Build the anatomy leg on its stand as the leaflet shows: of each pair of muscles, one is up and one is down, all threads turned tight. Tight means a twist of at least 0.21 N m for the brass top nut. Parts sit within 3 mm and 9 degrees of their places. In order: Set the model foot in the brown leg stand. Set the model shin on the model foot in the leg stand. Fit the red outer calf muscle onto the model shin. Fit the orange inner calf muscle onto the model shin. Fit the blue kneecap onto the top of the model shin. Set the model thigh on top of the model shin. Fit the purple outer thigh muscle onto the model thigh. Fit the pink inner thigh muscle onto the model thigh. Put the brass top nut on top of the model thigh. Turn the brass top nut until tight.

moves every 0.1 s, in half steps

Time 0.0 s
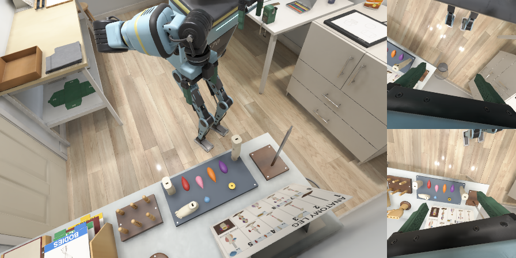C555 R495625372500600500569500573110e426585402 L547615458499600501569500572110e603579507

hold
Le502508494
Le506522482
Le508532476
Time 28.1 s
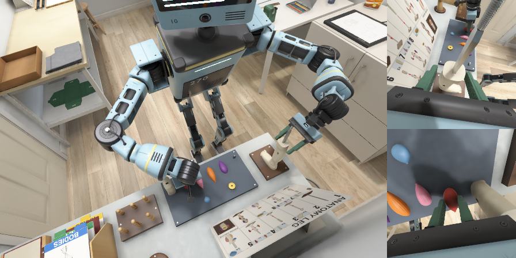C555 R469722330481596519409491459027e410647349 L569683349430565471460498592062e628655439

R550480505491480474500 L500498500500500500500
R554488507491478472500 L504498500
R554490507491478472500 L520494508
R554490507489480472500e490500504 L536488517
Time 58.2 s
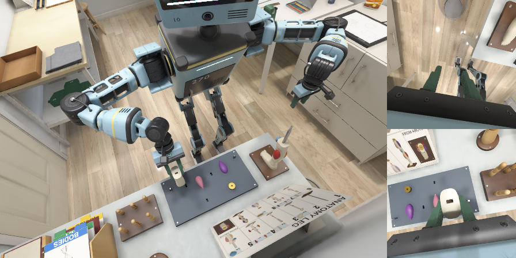C555 R468691327519589457409500459034e381633371 L600687404495599510408500460045e640639466

R584442516
R584440516
R586440516
R586442516
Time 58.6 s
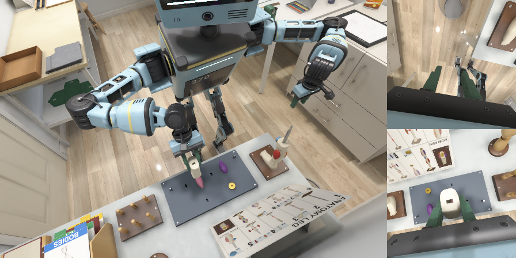C555 R486678331519589458409500459034e396624360 L600687404495599510408500460045e640639466

R584440516e581450468
R582440516e581448476
R584440516e582454480
R584442516e584458486
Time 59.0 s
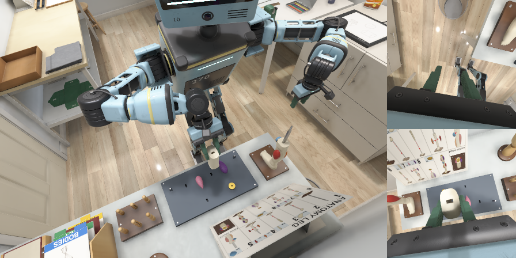C555 R502667334518589457409499459034e414614353 L600687404495599510408500460045e640639466

R586440514e584456492
R584440516e584458498
R584440516e584460504
R584442516
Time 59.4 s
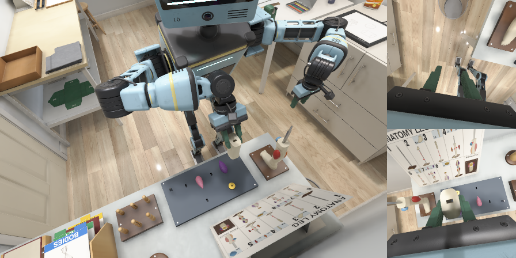C555 R522653337518589457409499459034e433604353 L600687404495599511408500460045e640639466

R584440516
R584438516
R584442516
R584442516
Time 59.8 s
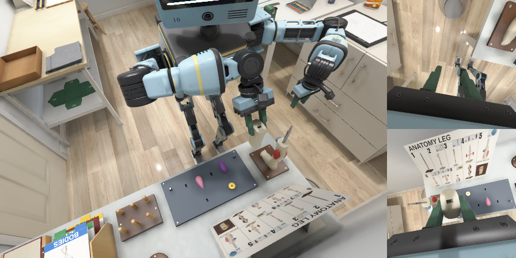C555 R541640341518589457409499459034e451598356 L600687404495599510408500460045e640640466

R584440514
R578444514
R548466509
R516488504
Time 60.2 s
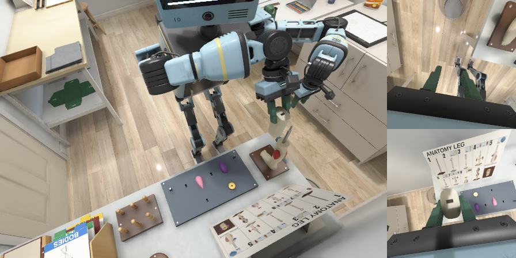C555 R554631343518589457409499459034e467595362 L601687404495599510408500460045e640640466

hold
hold
hold
hold
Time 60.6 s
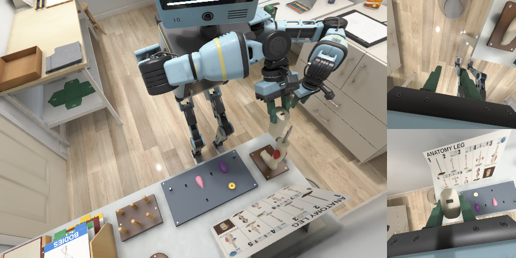C555 R554631343519588457409499459034e467595362 L600687404495599510408500460045e640640466

R532500513
R562502525
R567504531
R556504525
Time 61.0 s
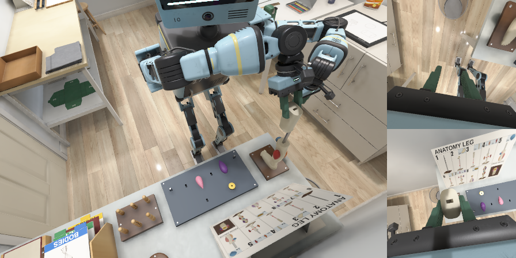C555 R565631348518588457409499459034e477595367 L601687404495599510408500460045e640640466

R538506517
R522508510
R512510504
R506512500
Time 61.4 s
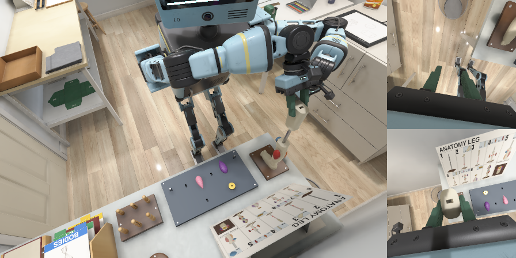C555 R570633350519588457409499459034e483597370 L600687404495599510408500460045e640640466

R502516500
R500518502e496500498
hold
R500502500
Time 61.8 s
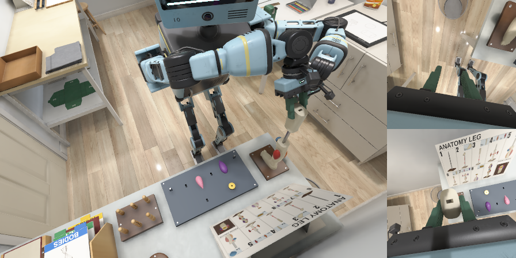C555 R570636350519588457409499459034e483597369 L600687404495599510408500460045e640640466

hold
hold
R500512500
R500526500502500498500
R498542500
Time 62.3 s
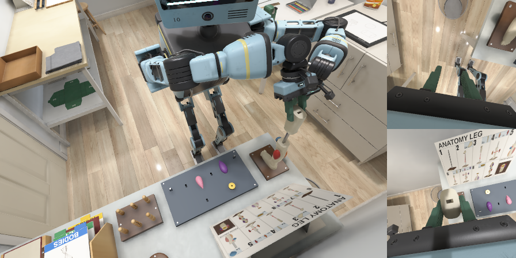C555 R570640350519588458409500459034e483598368 L600687404495599510408500460045e640640466

R498554500
R500570500
R502578500
R500566502
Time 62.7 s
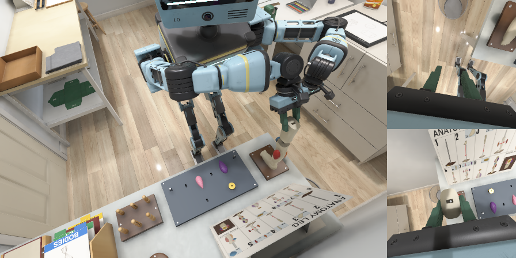C555 R570655350519589458409500459034e482604364 L600687404495599510408500460045e640640466

R500550500
R500530500
R500516500
R500506500
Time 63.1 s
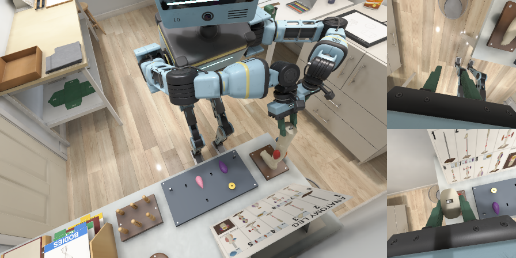C555 R570661350519589458409500459034e482607363 L600687404495599510408500460045e640640466

hold
hold
hold
R502502500500500500518
hold
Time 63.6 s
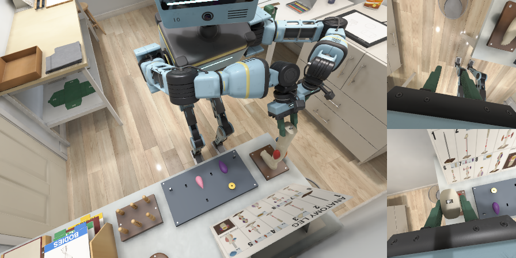C555 R570661350519588457409500459045e482607363 L600687404495599510408500460045e640640466

hold
hold
R498496502
R490478520
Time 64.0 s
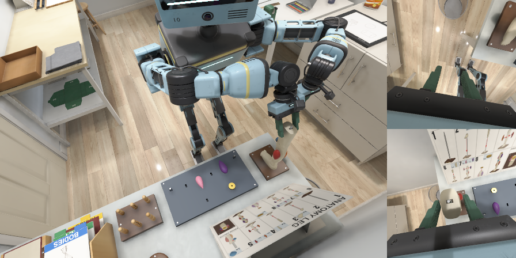C555 R569661351519588458409500459052e482607363 L600687404495599510408500460045e640640466

R479464536502500500500
R465478535506500502500
R454508523512500506500
R444546505520500508500
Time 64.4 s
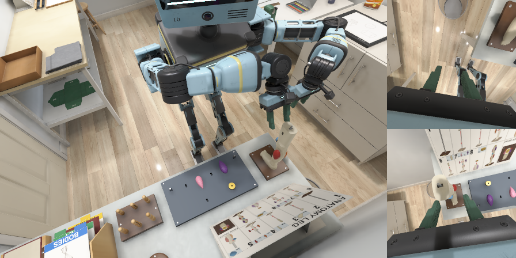C555 R563657357518591461409500459052e477604361 L600687405495599510408500460045e640640466

R438572493524500510500e457528465
R436580491524500512500e455540463
R436578491524500510500e457544465
R436580491524500510500
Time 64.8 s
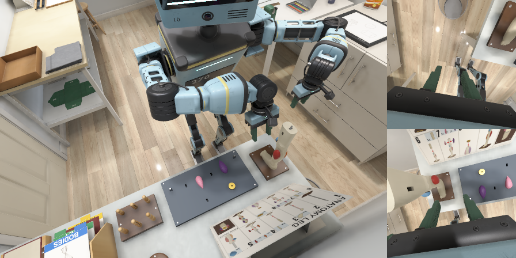C555 R547676355510598480409501459052e467612353 L600687404495599510408500460045e640639466

R434580489524500512500
R436580489524500512500
R436580491524500510500
R436578491524500510500
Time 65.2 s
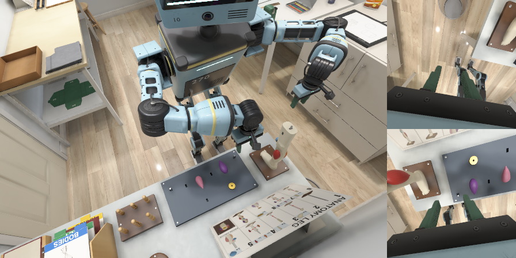C555 R533693353501600498409500459052e458623348 L600687404495599510408500460045e640639466

R434578489524500510500
R434578489524500510500
R436576491524500510500
R436576491524500512500
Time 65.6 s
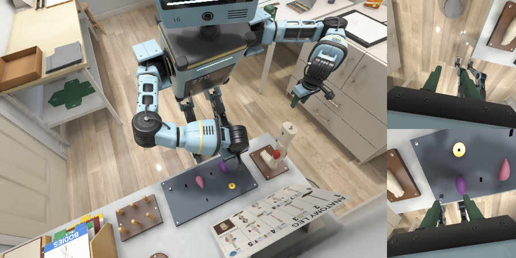C555 R521708351494599514409501459052e448635345 L600687404495599510408500460045e640639466

R440570491522500510500
R464544493514500506500
R488516498
hold
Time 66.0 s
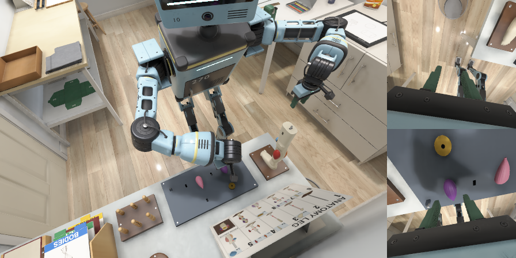C555 R513718350489596524409500459052e445642345 L600687404495599510408500460045e640639466

hold
R500522500e506504500
R500542500
R500544500
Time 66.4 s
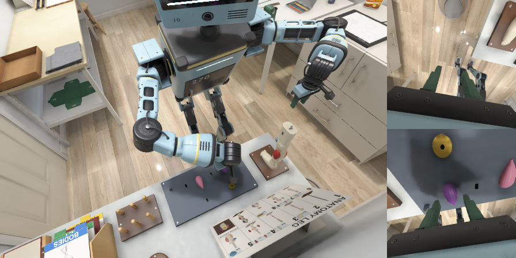C555 R513723350489596524409500459052e446644345 L600687404495599510408500460045e640640466

R502534500
R500522500
R500514500500500500460
R500506500500500500460
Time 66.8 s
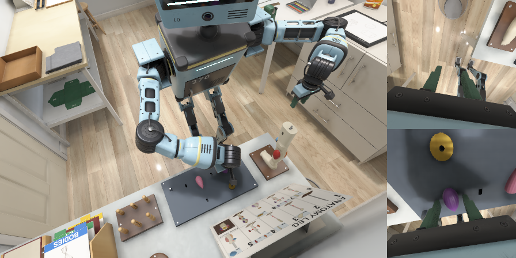C555 R513728350489596524409500459042e447647345 L600687404495599510408500460045e640640466

R500504500500500500460
R500502500500500500465
hold
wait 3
R500478500
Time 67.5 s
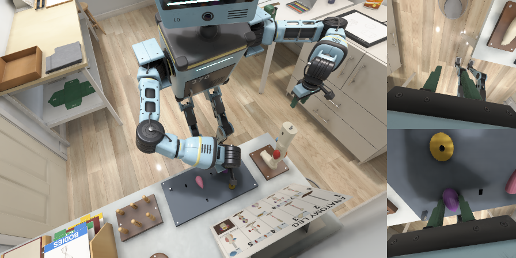C555 R513728350489596524409500459031e447647345 L600687404495599510408500460045e640640466

R502456500498498498500
R510448498494492488500
R518452498492484478500
R524460496491480474500
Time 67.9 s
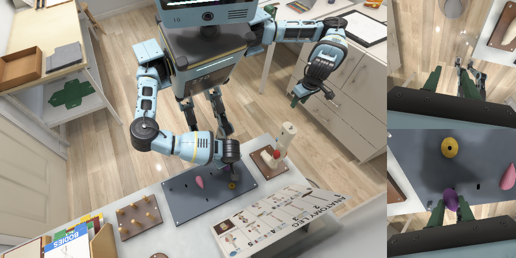C555 R515718350496598520412506453031e443642345 L600687404495599510408500460045e640640466

R526466499491478472500
R526470499489478472500
R526468499489480472500
R526470499491480472500
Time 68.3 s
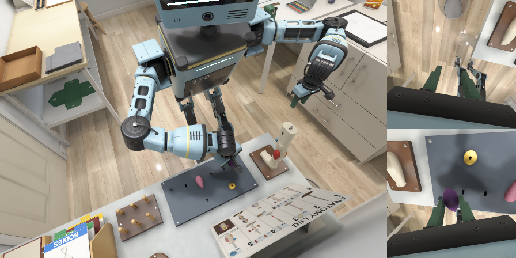C555 R520711349514598513423519439031e437640345 L600687404495599510408500460045e640640466

R526470499491478472500
R526470501489478472500
R526468501489480472500e472494503
R526468501491480472500
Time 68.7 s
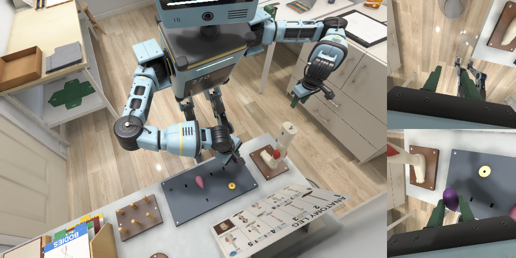C555 R526704349533594509439529426031e432639345 L600687404495599510408500460045e640639466

R526466499489478472500
R524468500489478472500
R524466500489480472500
R524466502491480472500
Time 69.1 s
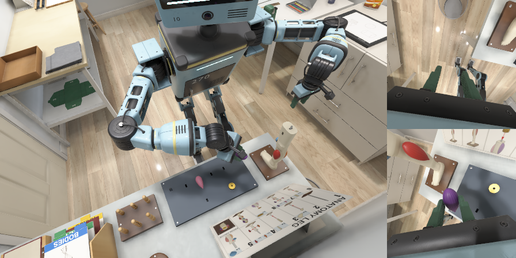C555 R531698349549587509456532416031e427640346 L600687404495599510408500460045e640639466

R526466501491478472500
R524466500489478472500
R524466502489480470500
R524466502491480470500
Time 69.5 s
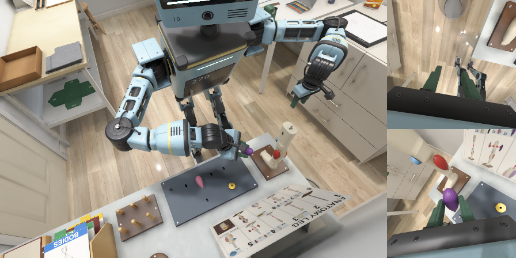C555 R537689350566574512481532407031e423644347 L600687404495599510408500460045e640639466

R524466502491478472500
R524466502489478472500
R524464502489478472500
R522464504491480472500
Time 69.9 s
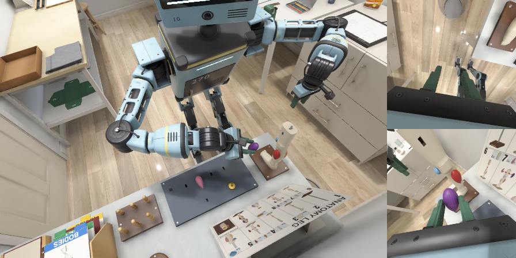C555 R542682350578559518503526404031e422649347 L600687404495599510408500460045e640639466

R522466504491480472500
R522466504489478472500
R522464504489478472500
R520464504489478472500
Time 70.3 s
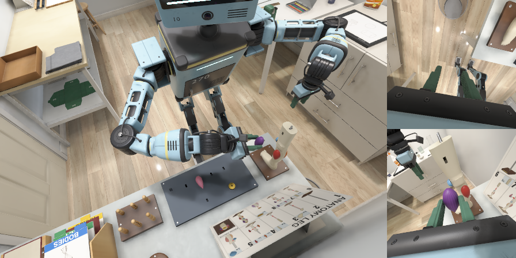C555 R546675351585546526520518404031e424656348 L600687404495599510408500460045e640639466

R520464504489478472500
R520464504491480470500
R518468504491480472500
R512480504492488484500
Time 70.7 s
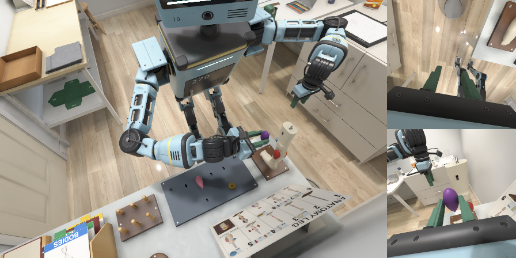C555 R551666352588528539540502408031e429665350 L600687404495599510408500460045e640639466

R506492502498496494500
R500500500
R498502500500500500500
hold
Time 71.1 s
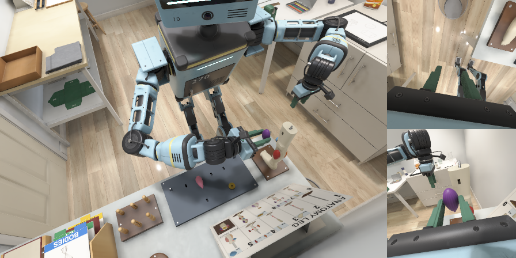C555 R552665352588525540541500409031e430666350 L600687404495599510408500460045e640639466

hold
R514494492
R528488485
R532488483
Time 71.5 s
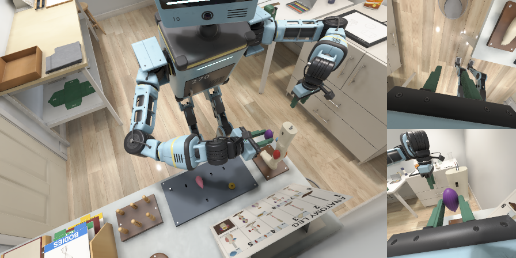C555 R554664351588526540541500409031e433665349 L600687404495599510408500460045e640639466

R528490485
R522492492
R516494498
R514498500
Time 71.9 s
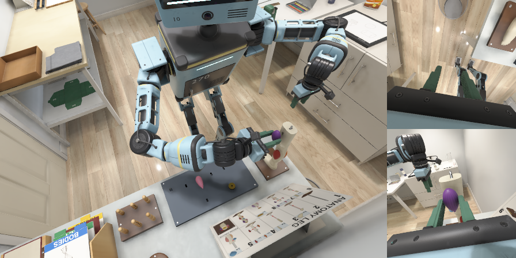C555 R560662349588526540541500409031e438664348 L600687404495599510408500460045e640639466

R514500504
R514500506
R514500506
R512500504
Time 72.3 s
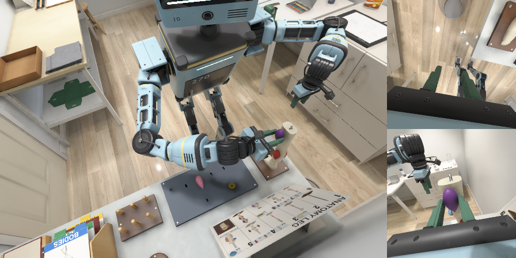C555 R563662350588526540541500409031e441664348 L600687404495599510408500460045e640639466

R510500504
R508500504
R508500504
hold
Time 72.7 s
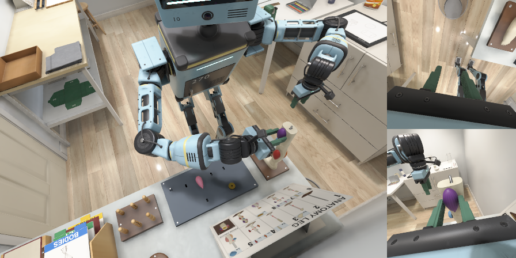C555 R564662351588526540541500409031e443664348 L600687404495599510408500460045e640639466

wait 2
R502500500
R502500500500500498518
hold
R500500500500500500500
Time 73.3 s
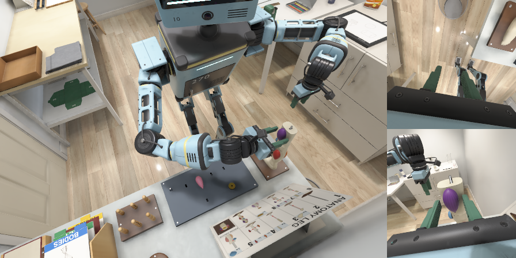C555 R565662351588525540541500409049e443664348 L600687404495599510408500460045e640639466

hold
R496500498 L494502500500500500504
R478500492e480496498 L458512495
R458502483e462494497 L418522490
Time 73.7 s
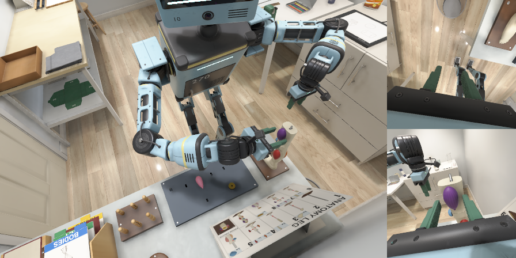C555 R562662350588525540541500409049e441664348 L595689404495599510408500460045e639640464

R436508475494496508500e452492499 L400526490
R425516470488492516500e452482499 L398526488
R421524470482490522500e454470497 L400528488
R421530472479488528500 L402528484
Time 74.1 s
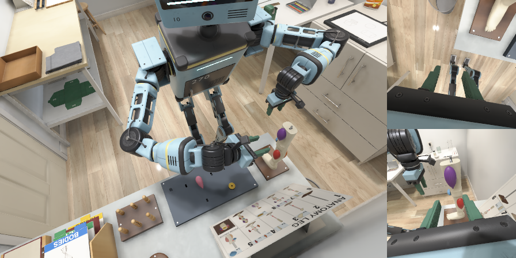C555 R546667343582540541546496412049e430660348 L573695401496599511408501460049e634643447

R421530472477488530500 L402530480
R419532470477488530500 L403530474
R417532470477486530500 L405530468
R417530470477486530500 L407530464
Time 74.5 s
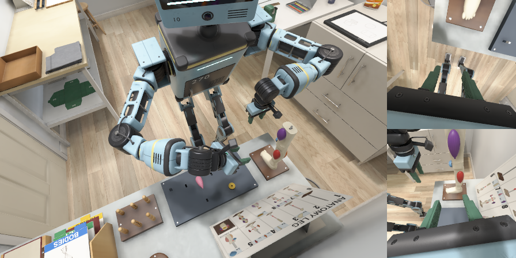C555 R528674337567564539556492418049e423653348 L552701395496599511408501460049e623648428

R419530470477486528500 L413530456e431516425
R419530470477488528500 L419530448e427512431
R417528468477488530500 L425528436
R417528468475486530500 L431528429
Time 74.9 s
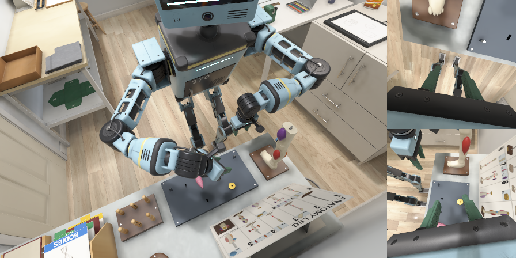C555 R509680330548582532565491425049e417648349 L534708383496599511408501460049e607651412

R417528468475486530500e472472507 L442528421
R417526468477488530500 L452526413
R415526468477488530500 L456524409
R417528468477488528500 L460524407
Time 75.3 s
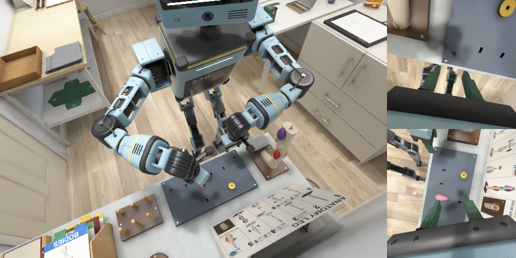C555 R491686323526594520574493433049e411643350 L523714364496599511408501460049e590654403

R417526466477488528500 L460524407
R415524466477486530500 L462522413
R417524466477486530500 L479514446
R423522468477488528500 L494506480
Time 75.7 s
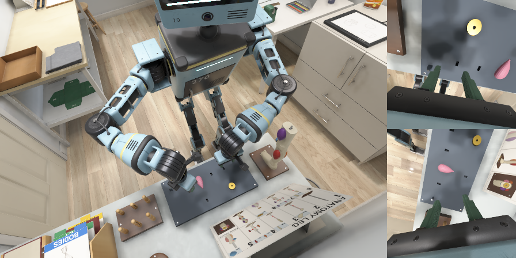C555 R473692315505600504581499442049e405642353 L517718349496599511408501460049e573655398

R452512481486494518500
hold
hold
hold
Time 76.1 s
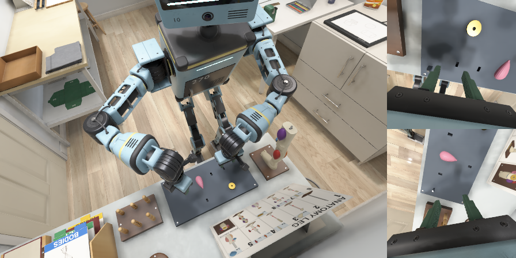C555 R469692314499600500582501443049e403642354 L517718349496599511408500460049e573655398

hold
R500500500
B500496500
B500490500
B500483500
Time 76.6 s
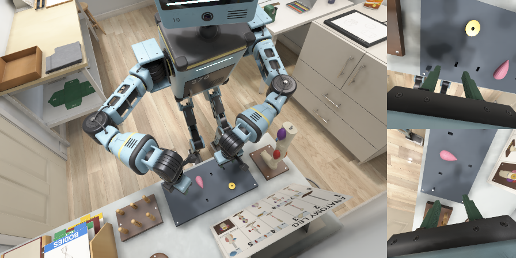C555 R468692313499600500582501443049e401642353 L516718349495599510408500460049e572655397

B500478500
B500473500
B500469500
B500466501
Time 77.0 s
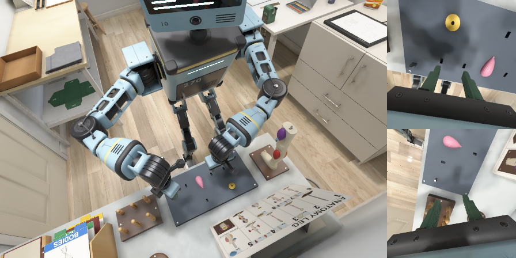C555 R459692309499600500582501443049e391642349 L507718345496599510408500460049e561655393

B501466501
B501466500
B500468500
B500472500
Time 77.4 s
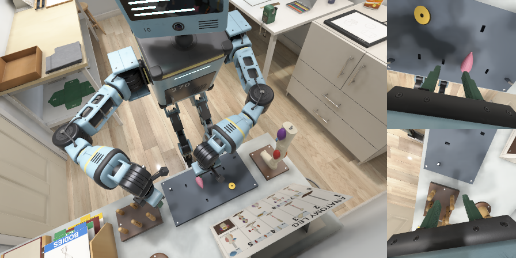C555 R445692303499600500582501443049e378642343 L493718339496599510408500460049e548655387

B500477500
B500483500
B500489500
hold
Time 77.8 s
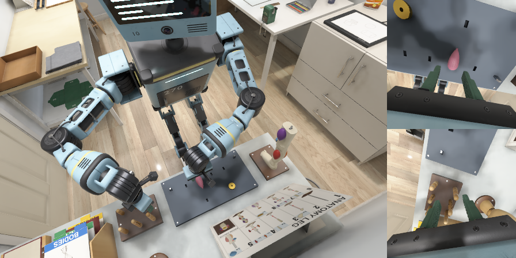C555 R436693299500600500582501443049e370642339 L484718335496599511409500460049e541655383

hold
hold
hold
hold
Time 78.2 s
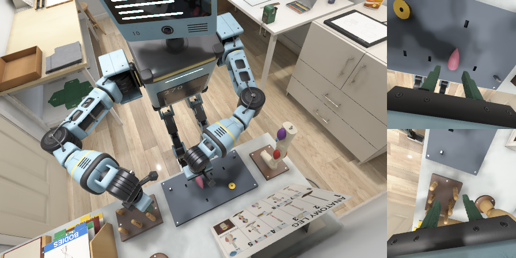C555 R436692299499600500582501443049e370642339 L485718335496599510409500460049e541655383

hold
hold
hold
L498522500
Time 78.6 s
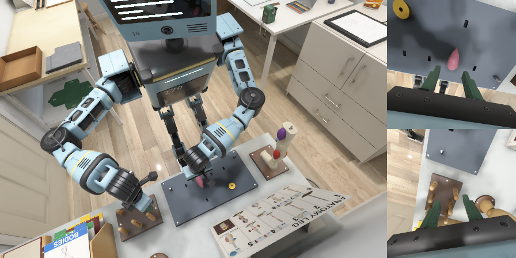C555 R436692299499600500582501443049e370642339 L484718335496599510409500460049e541655383

L496542498
L498544500
L498534500
L500524500
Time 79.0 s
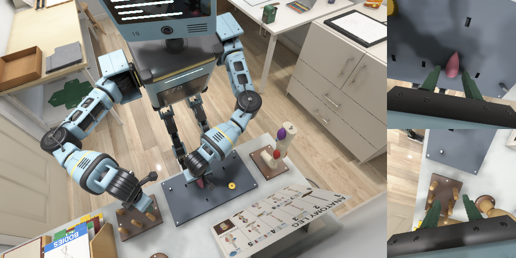C555 R436692299499600500582501443049e370642339 L484727335496599511408500460049e539660384

L500514498500500500460
L500506500500500500460
L500504500500500500460
L502502500500500500467
